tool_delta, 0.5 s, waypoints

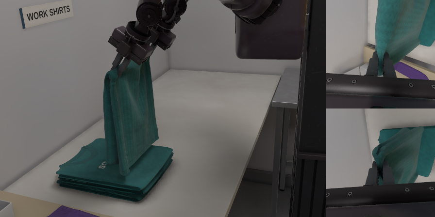R -82 284 1199, -53 82 22, 76 57 -31, 8. L -151 284 1030, -53 82 22, 76 57 -31, 9. Base. Camera 687, -2 37 93, 100 6 0

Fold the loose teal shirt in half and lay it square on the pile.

R501499500500500500496 L501499500500500500496 B500499500
